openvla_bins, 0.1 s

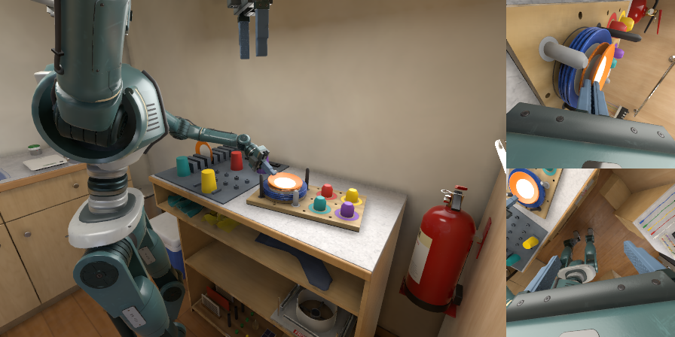R -2 -240 510, 2 93 37, 29 35 -89, 110. L 82 23 1060, 60 68 -42, 31 -68 -66, 2. Base. Camera 1341, -2 -93 -37

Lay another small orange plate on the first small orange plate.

128 128 128 128 128 128 255 128 128 128 128 128 128 29 128 128 128
